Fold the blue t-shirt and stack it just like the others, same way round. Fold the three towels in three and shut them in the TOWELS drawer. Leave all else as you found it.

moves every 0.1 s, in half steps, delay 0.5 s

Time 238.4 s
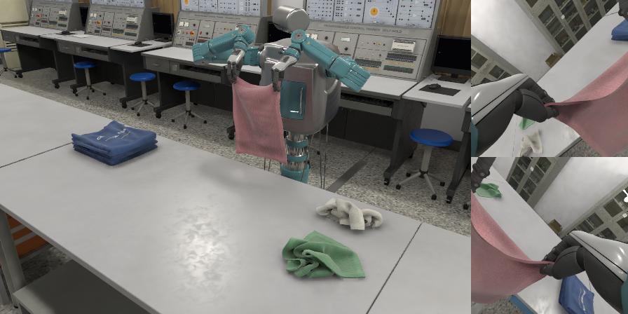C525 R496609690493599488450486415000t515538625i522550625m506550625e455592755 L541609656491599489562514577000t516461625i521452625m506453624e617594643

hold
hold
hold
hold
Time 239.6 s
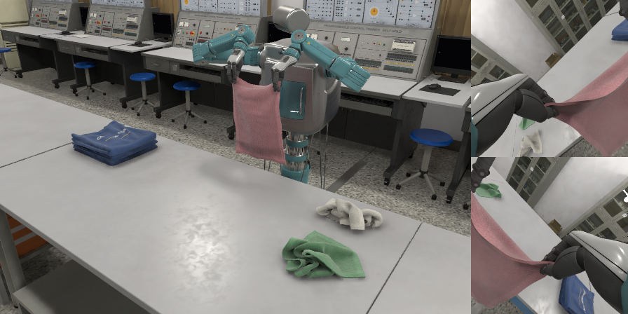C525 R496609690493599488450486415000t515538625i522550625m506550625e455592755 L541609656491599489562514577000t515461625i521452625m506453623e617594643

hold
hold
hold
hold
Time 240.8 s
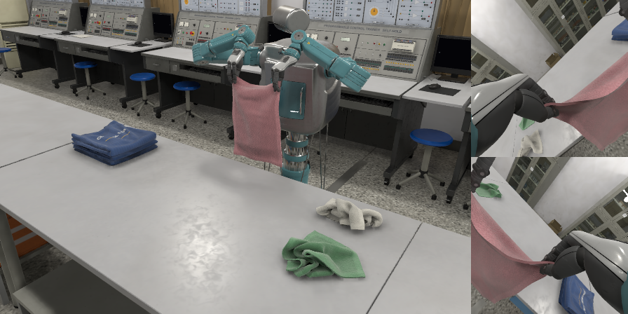C525 R496609690493599488450486415000t515538625i522550625m506550625e455592755 L541609656491599489562514577000t516461625i521452625m505453624e617594643

hold
hold
hold
hold
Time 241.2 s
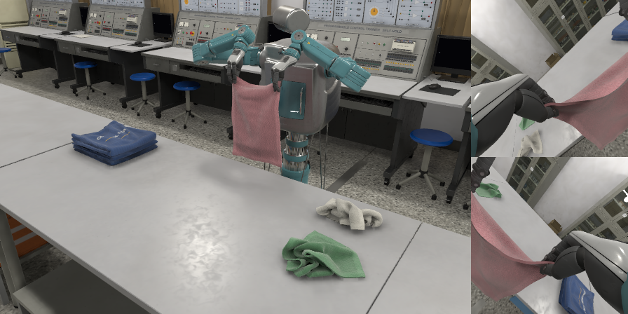C525 R496609690493599488450486415000t515538625i522550625m506550625e455592755 L541609656491599489562514577000t515461625i521452625m506453624e617594643

hold
hold
hold
hold
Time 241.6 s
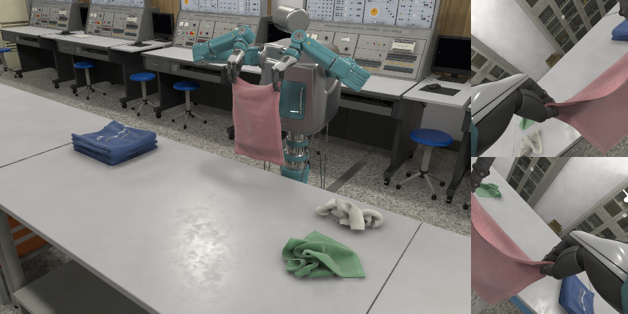C525 R496609690493599488450486415000t515538625i522550625m506550625e455592755 L541609656491599489562514577000t515461625i521452625m506453624e617594643

hold
hold
hold
hold
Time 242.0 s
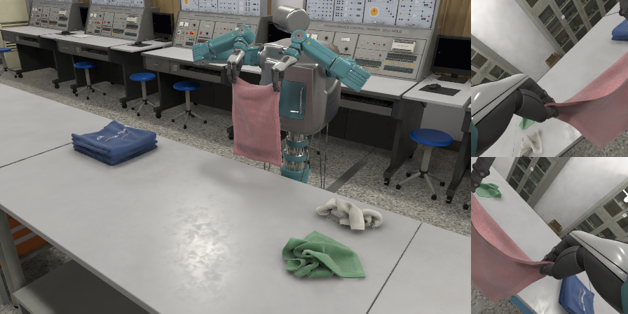C525 R496609690493599488450486415000t515538625i522550625m506550625e455592755 L541609656491599489562514577000t515461625i521452625m506453624e617594643

hold
hold
hold
hold
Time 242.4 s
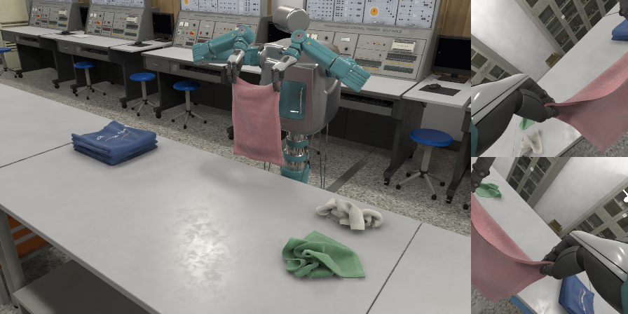C525 R496609690493599488450486415000t515538625i522550625m506550625e455592755 L541609656491599489562514577000t515461625i521452625m506453624e617594643

hold
hold
hold
hold
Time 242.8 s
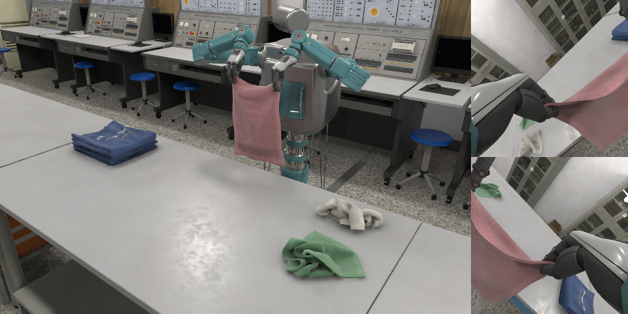C525 R496609690493599488450486415000t515538625i522550625m506550625e455592755 L541609656491599489562514577000t515461625i521452625m506453624e617594643

hold
hold
hold
hold
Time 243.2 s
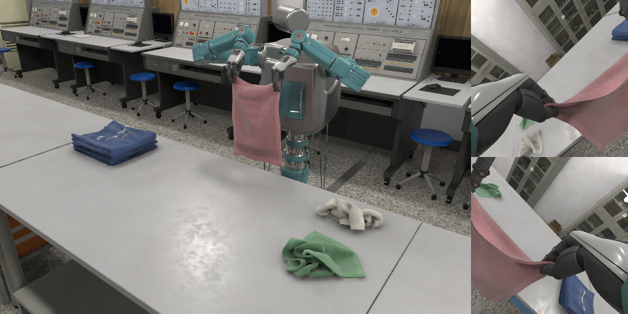C525 R496609690493599488450486415000t515538625i522550625m506550625e455592755 L541609656491599489562514577000t515461625i521452625m506453624e617594643

hold
hold
hold
hold
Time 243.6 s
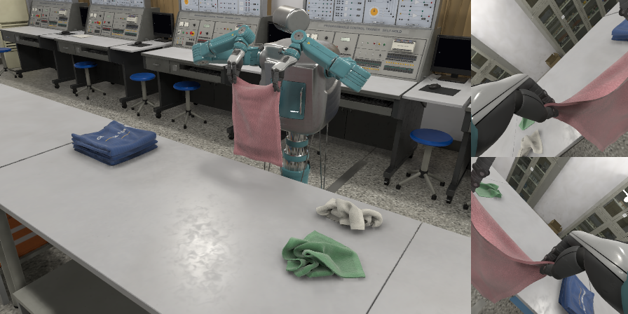C525 R496609690493599488450486415000t515538625i522550625m506550625e455592755 L541609656491599489562514577000t514461625i521453625m506453624e617594643

hold
hold
hold
hold
hold
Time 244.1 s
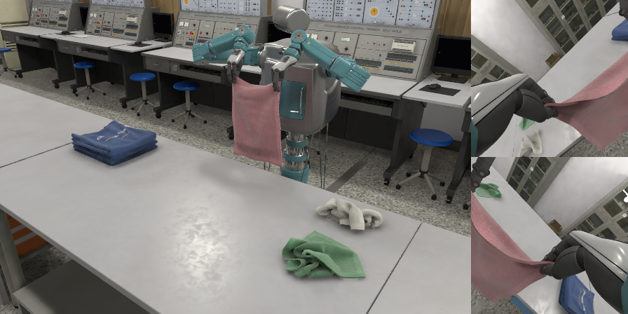C525 R496609690493599488450486415000t515538625i522550625m506550625e455592755 L541609656491599489562514577000t514461625i521453625m506453624e617594643

hold
hold
hold
hold
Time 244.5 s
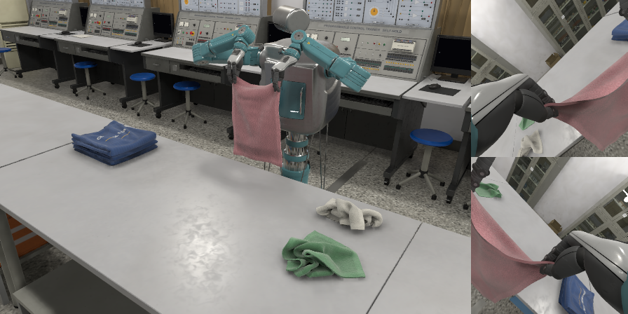C525 R496609690493599488450486415000t515538625i522550625m506550625e455592755 L541609656491599489562514577000t514461625i521453625m506453624e617594643

hold
hold
hold
hold
R500510500500502500500 L500510500
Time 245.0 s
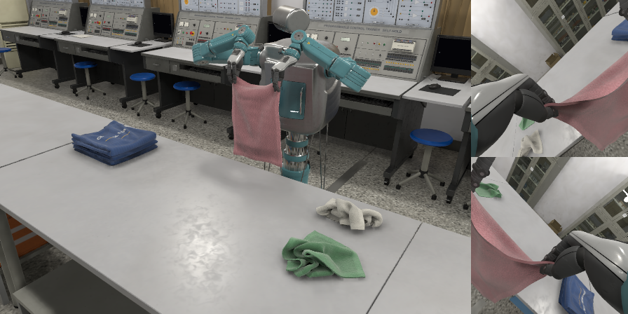C525 R496609690493599488450486415000t515538625i522550625m506550625e455592755 L541609656491599489562514577000t514461625i521453625m506453624e617594643

R500520500e498498506 L500520500e513500498
R501524498e497494509 L501524498499500502500e517496500
R501522498499502502500e497496509 L501524498e518498498
R501526498e496500507 L500526500499502502500
R499528497497500501500e497500509 L499528497
R497530497497502501500e497496509 L497530497497502501500
R498532495497502501500e496506505 L498532495
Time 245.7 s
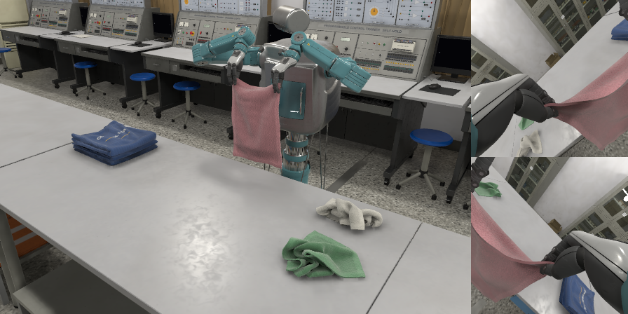C525 R496612690493599488449486415000t515538625i522550625m506550625e455592756 L541612656491599489562515577000t514461625i521453625m506453624e619594643

R496534492497502501500e497516501 L498536493497502501500
R496538492e497520501 L496536492
R494540492497502501500 L494540492497502503500
R493544491497502501500 L493542491497502503500
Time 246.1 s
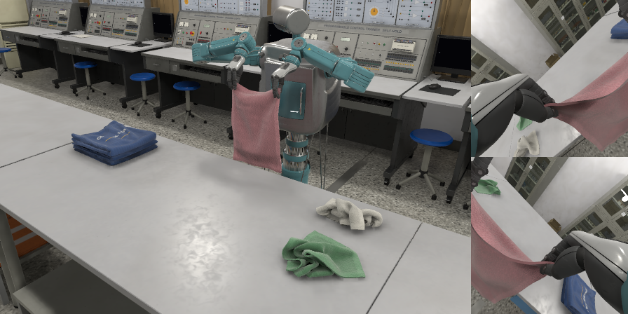C525 R496618689491599487448484416000t515538625i522550625m506550625e454592758 L541618655489599488563516576000t514461625i521453625m506453624e621597642

R491544489497504503500 L491546489497502503500
R492546487495504502500 L492546487497502503500
R489550483494502504500 L491550484494502504500
R486552480492500506500 L486552480493500508500
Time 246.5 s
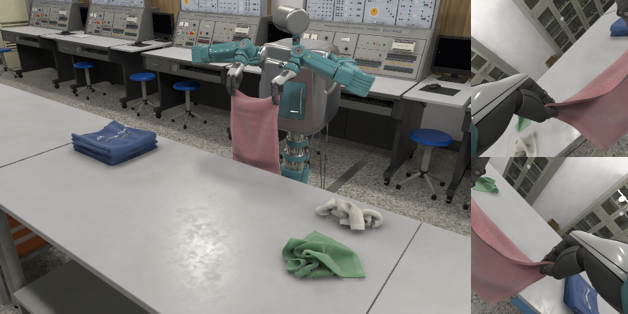C525 R495625688490598485447483417000t515538625i522550625m506550625e454596758 L540625654489598487563518575000t514461625i521453625m506453624e623602642

R481554476490500505500 L481554475491500507500
R476554471490500505500 L477554469491500507500
R472554465491500507500 L474554466491500507500
R471552462489500507500 L471552462490500509500
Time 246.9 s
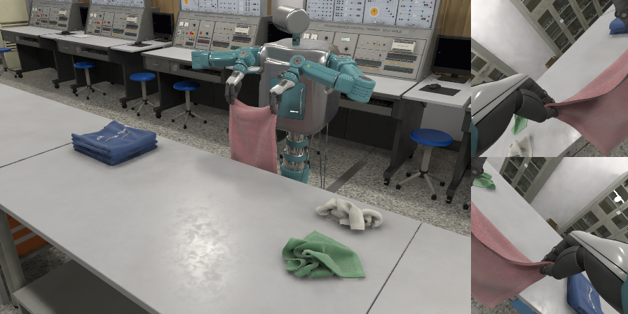C525 R493635685488598483446479419000t515538625i522550625m506550625e454602757 L538635651486598484564521574000t514461625i521453625m506453624e625608643

R469548460489500507500 L469548460490500509500
R466542459489500507500 L468542457490500509500
R464534456489500507500 L465536454490500509500
R463530453489500507500 L464530452489500509500
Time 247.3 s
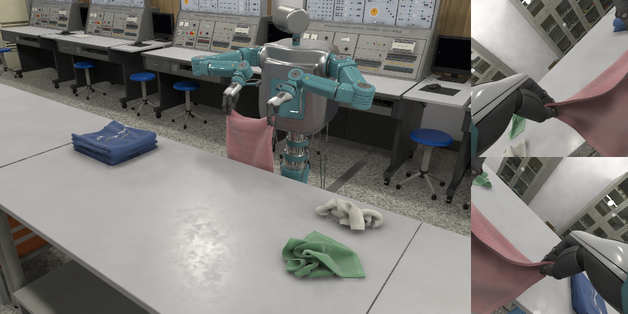C525 R489646679484596476447471420000t515538625i522550625m506550625e454610759 L534646645481596479563529572000t514461625i521453624m506453624e626616644

R464528450487500506500 L462526451489500509500
R463526449487500506500e509514486 L463526449490500509500
R460522450489500507500e510510484 L463522449491500507500
R461516448489500507500e512510483 L463518449491500507500
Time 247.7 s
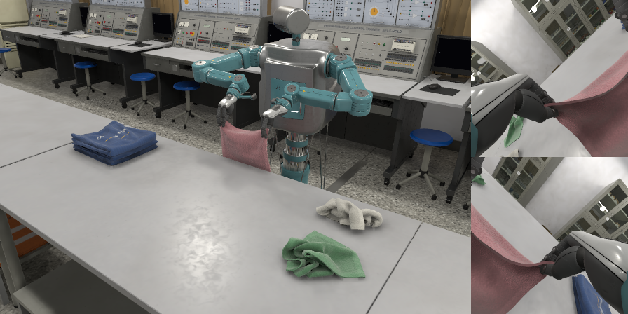C525 R481656670479593470449463423000t515538625i522550625m506550625e455616759 L527656636475593472561537570000t514461625i521453624m506452624e624623646

R462512451489500507500e512512483 L462510451491500507500
R463508453492500506500e512510483 L466508452491500507500
R466506457492500506500e512508483 L467504455493500508500
R469502460492500506500e513506481 L468502457493500508500
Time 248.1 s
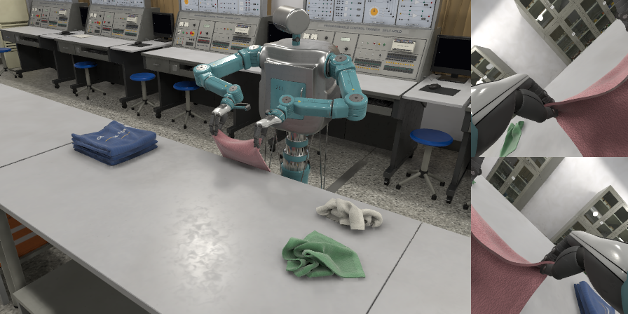C525 R473662659475589462451455426000t515538625i522550626m506550625e457620756 L518662625470589466558546567000t514461625i521453624m506452624e619627647

R471502462492500504500e512506483 L471502460494500506500
R473502463492500504500e513506481 L474502464494500504500
R473502467494500504500 L475500468494500504500
R476500471494500504500 L477500469494500504500
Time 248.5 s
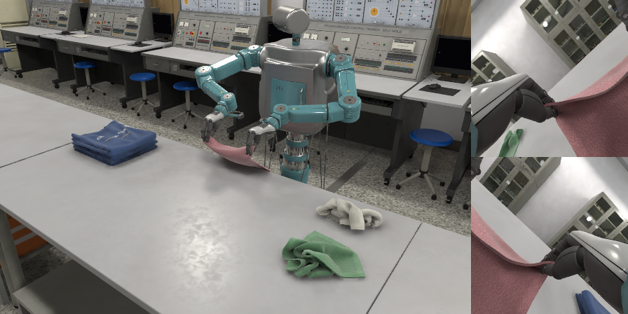C525 R464664648470585456453447429000t515538625i522550626m506550625e460622752 L509664613465585460556553564000t514461625i521454624m506452624e613628648

R478500471495500502500 L478500471494500504500
R481502475495500502500 L479502474496500505500e475498506
R481500476495500502500 L483500475497500503500
R484500478495500502500 L484498478497500503500
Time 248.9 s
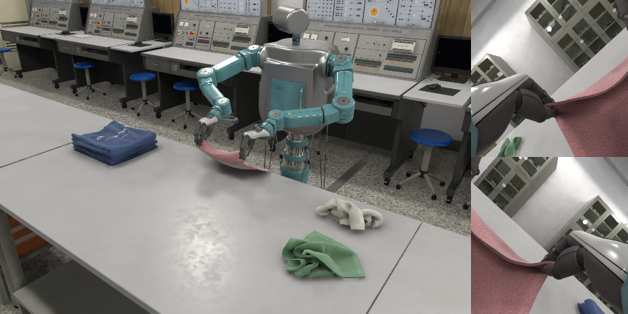C525 R458665640468582452455442432000t515538625i522550626m506550625e462623748 L503664605462582457554558562000t514461625i521453624m506452624e607629649

R486500480497500503500 L486502480497500503500
R487500483497500503500 L485502482497500503500
R485500482 L487500483497500503500
R486500485497500501500 L488500485
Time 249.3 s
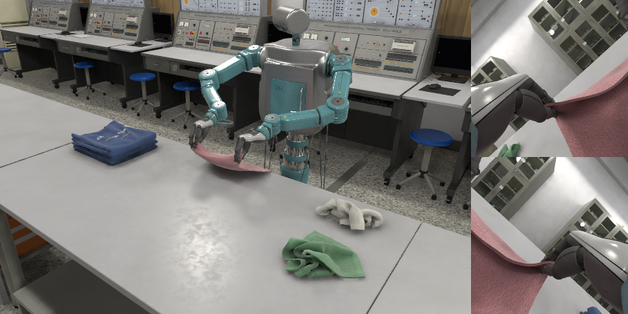C525 R454665635466580450456440434000t515538625i522550626m506550625e465624744 L499664600460579455552561560000t514461625i521453624m506452624e602629650

R493500491497500501500 L493500491497500501500
hold
hold
hold
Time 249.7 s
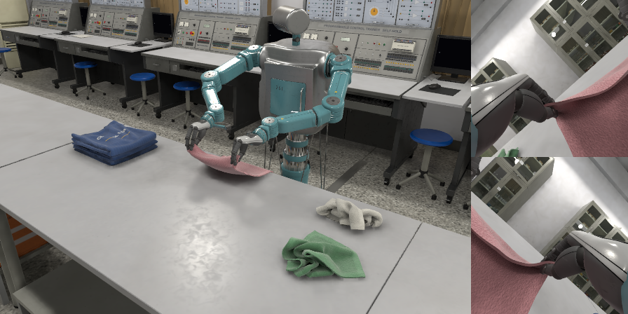C525 R450665630465578448457437435000t515538625i522550626m506550625e468625741 L496664595458577453551563558000t514461625i521453624m506452624e598630652

hold
hold
hold
hold
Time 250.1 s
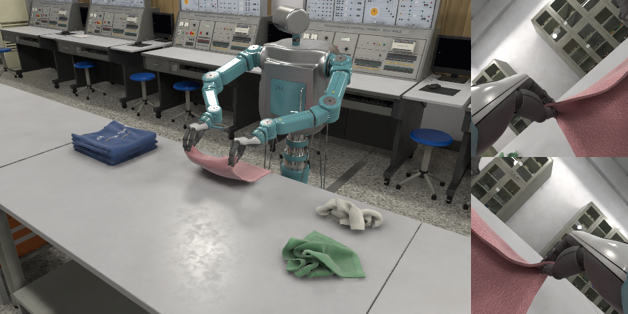C525 R449665629464577447458436436000t515538625i522550626m506550625e469625740 L495664594457577452551564558000t514461625i521453624m506452624e596630653

hold
hold
hold
hold
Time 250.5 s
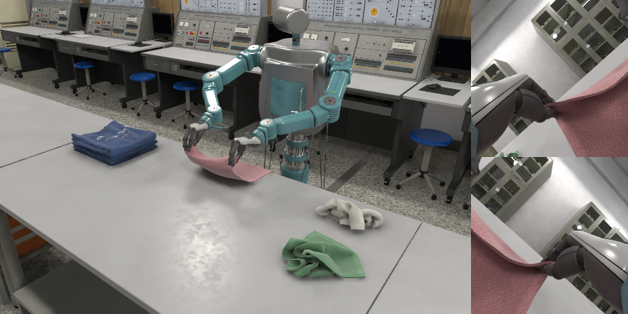C525 R449665629464577447458436436000t515538625i522550626m506550625e469625740 L495664594457577452550564558000t514461625i521453624m506452624e596630653

hold
hold
hold
R501496498 L499496497
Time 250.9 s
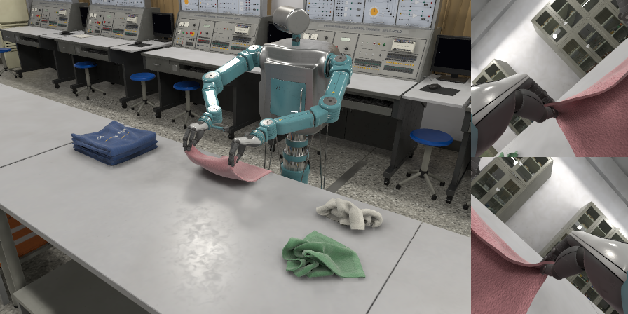C525 R449665629464577447458436436000t515538625i522550626m506550625e469625740 L495664594457577452551564558000t514461625i521453624m506452624e596630653

R499490496497500501500 L499492497
R498484495 L497486497497500501500
R498482495496500501500 L497482497
R498480493495500502500e499488497 L497480497497500503500
R500480494 L498480495
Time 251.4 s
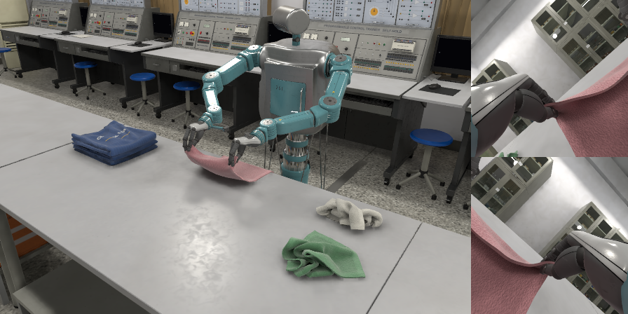C525 R449664629464577447458436436000t515538625i522550626m506550625e469625740 L495664594457577452550564558000t514461625i521453624m506452624e596630653

R499482496497500501500 L498484495497498501500
R499488497 L498486495497498501500
L498494499
hold
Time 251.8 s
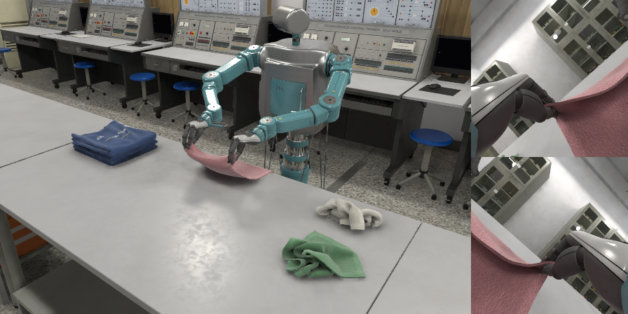C525 R449660627463575445459434438000t515538625i522550626m506550625e469624740 L494660593456575451550566556000t514461625i521453624m506452624e596629652

hold
hold
hold
hold
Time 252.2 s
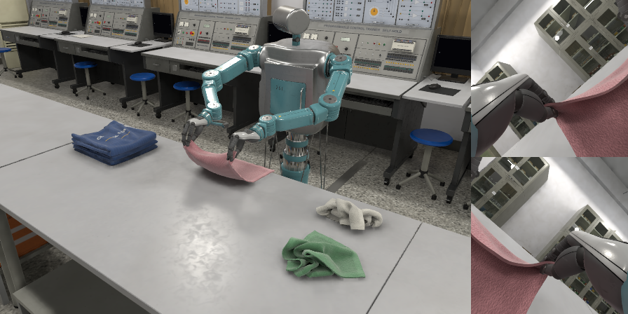C525 R449658627463574444459433438000t515538625i522550626m506550625e468622740 L493658592456574449549567556000t514461625i521453624m506452624e595628652

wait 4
R500506500 L500506500
R500512500499500502500 L500512500
R501516498 L499516502
R500518500 L497516501499502502500
R502520501 L497520501
R500522500497500501500 L500524500
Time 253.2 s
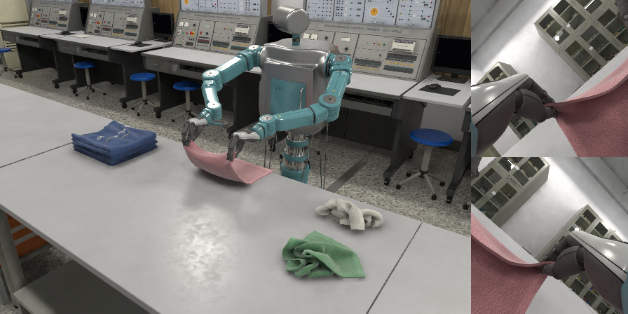C525 R449658627463574444459433438000t515538625i522550626m506550625e469622739 L494658592456574449549567556000t514461625i521453624m506452624e595628652

R500526500 L500526500
R500530500 L500530500499500502500e493512508
R500532500499498502500 L499532502497500501500e492514512
R504536501 L501534503497500501500e493518514
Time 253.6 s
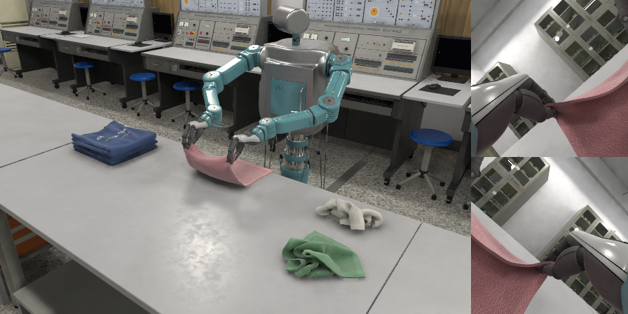C525 R449663626463574444459433438000t515538625i522550626m506550625e470625739 L493663593455574450549567556000t514461625i521453624m506452624e595631654

R506538508497500501500 L506538508
R510540514 L512540515499500502500
R514536520497500501500 L515536518497500501500
R517532523497500501500 L518532521497500501500
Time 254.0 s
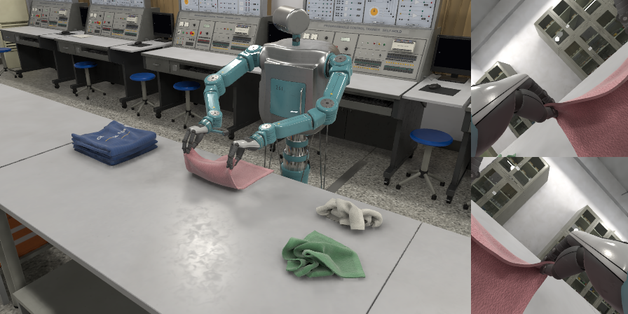C525 R449669626462573443460432439000t515538625i522550626m506550625e472629739 L493669593455573449548568555000t514461625i521453624m506452624e593634656

R519530525497500501500e494516517 L521528526
R520526528497500501500e492512518 L522526529499500502500
R522522529 L522522529497500503500
R522518529 L521518526
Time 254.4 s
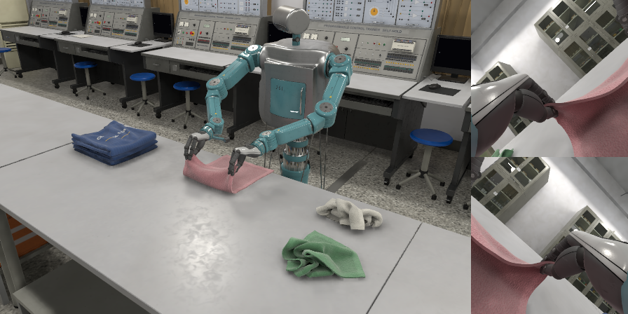C525 R451676629462572442461431440000t515538625i522550626m506550625e474634740 L495676595454572448548569554000t514461625i521453624m506452624e594639658

R519516525499500502500 L519514525
R517514523 L517512523
R514512520 L516512520e520504498
R513508517 L513510517
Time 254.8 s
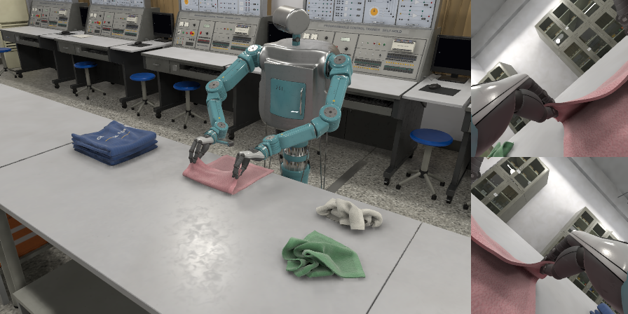C525 R455682635461571441461429441000t515538625i522550626m506550625e473637744 L500682601453571447547570553000t514461625i521453624m506452624e601644659

R512508515 L511506517
R510506514 L510508514
R508504513 L509504511
R507504511 L507504509
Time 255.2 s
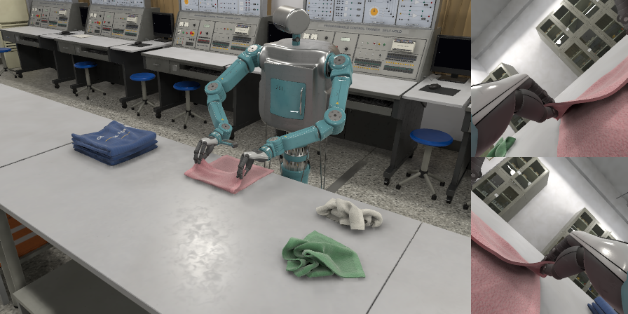C525 R459685640461570441462429441000t515538625i522550626m506550625e471639748 L504685606453571447547571553000t514461625i521453624m506452624e606646659

L504502506
L501502503
hold
hold
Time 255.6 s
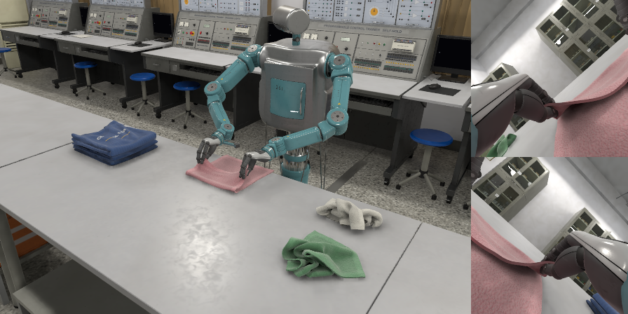C525 R461686643461570441462429441000t515538625i522550626m506550625e471641750 L506686609453571447547571553000t514461625i521453624m506452624e608647660

hold
R506502506498500499500 L504502506
R511504512 L509504511499500502500
R510504514 L510504514
R509504511497502501500 L509504511497498501500
R506504506 L506504506
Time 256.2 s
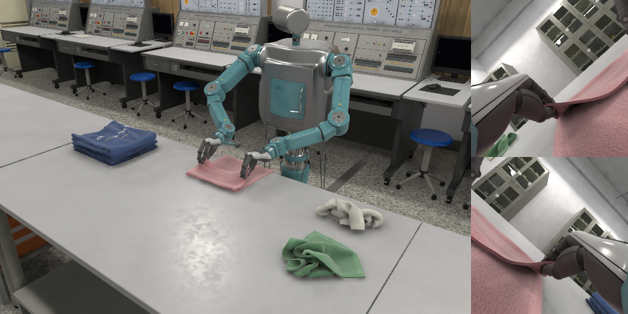C525 R462686643461570441462429441000t515538625i522550626m506550625e470641751 L506686610453571447547571553000t514461625i521453624m506452624e609648660

L503502503
hold
hold
R499500502t504537481 Lt506465482i497521488
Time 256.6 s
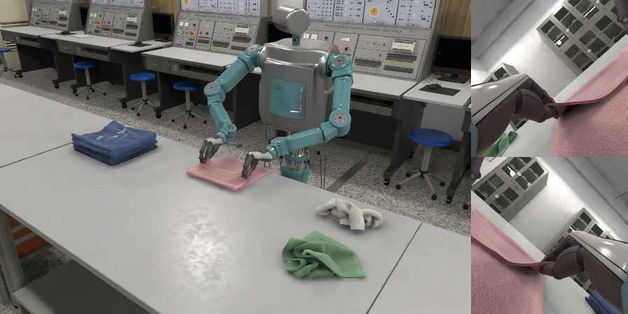C525 R464687646460569440462428442000t515538625i522550626m506550625e470642753 L508687612453570446546572552000t514461625i521453624m506452624e611649661

Rt503526488i497485493m499495496 Lt504476489i498512494m499503497
R499500502500498500500t501504497i499504499m499509499 Lt502498497i500493500m499489500
R500500500t499488499i499517500m498519501e494492498 Lt501513500i501479501m499484501
Rt499484499i496516499m498517500 L498500499500502500500t501516500i499481500m499480501
Rt501482501i497519499m499514501 Lt502517501i498481500m500484501
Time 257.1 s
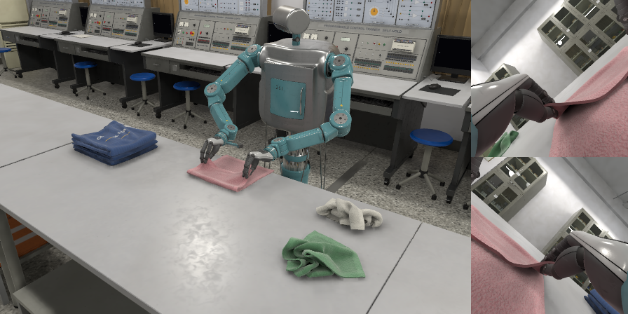C525 R464687646460569440462428442000t515538625i522550626m506550625e470643753 L508687613453570446546572552000t514461625i521453624m506452624e612649661

R502500501t500492501i499508500m500505500 L500500500t500507500i499492500m500492500
Rt500498500m500501500 L502500501m500498501
R501500503t500502500i501499501 L503500503t500499500i500501500m500501500
R504500506 L504500506
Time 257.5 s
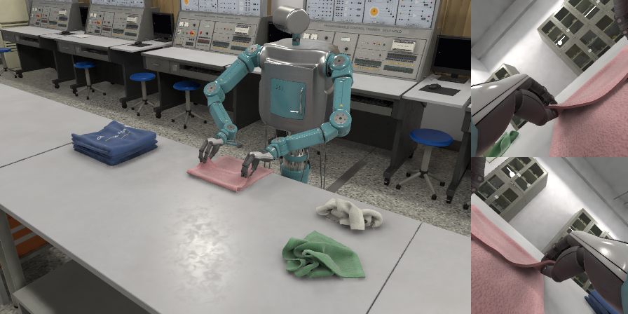C525 R464687646461569439462428442023t515528624i521564625m504567625e470642753 L508687612452570446546572552022t515472624i522436625m504434625e612649661

R507500511t500501500i500499500 L507500511m500501500
R510500514 L512500515
R514498520 L516500520
R519498525 L519500524
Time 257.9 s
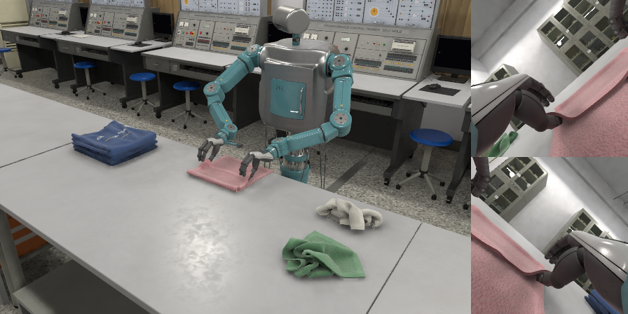C525 R464687647461569439462428442031t515524624i521570625m504570625e470642753 L509687613452570446546572552031t515476624i521430625m504430625e612649661

R520498528 L519498525e522500499
R521498526 L519496525e522498497
R517496523 L517496525e520500498
R516494520503500499500 L516494522
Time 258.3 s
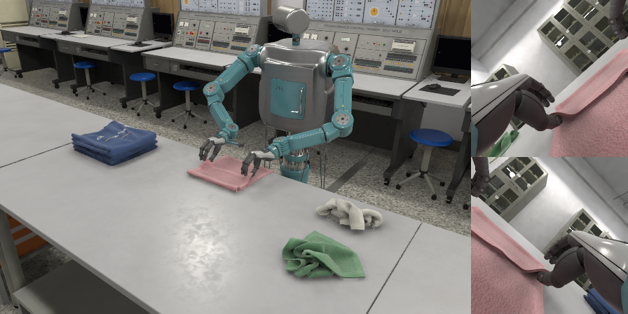C525 R467687650461569439462428442030t515524624i521569625m504570625e469642755 L511687616452570446546572552030t515476624i521431625m504431625e615650661

R513494517 L513494517
R510494514500500500500 L512494515
R509496511 L509494511
R507496509 L507494509
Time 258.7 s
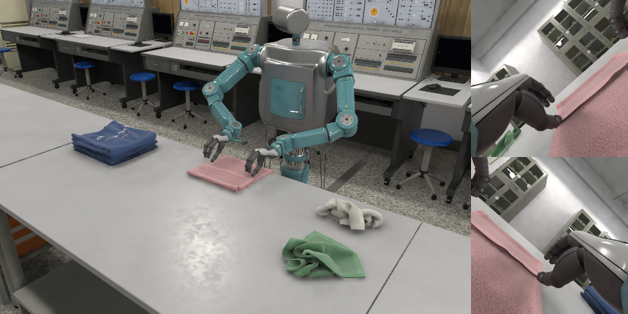C525 R471686655461569439462428442030t515524624i521569625m504570625e467643759 L515687621452570446546572552030t515476624i521431625m504431625e620650661

R506494508 L506494508
R504494508 L504496506
L503498503
hold
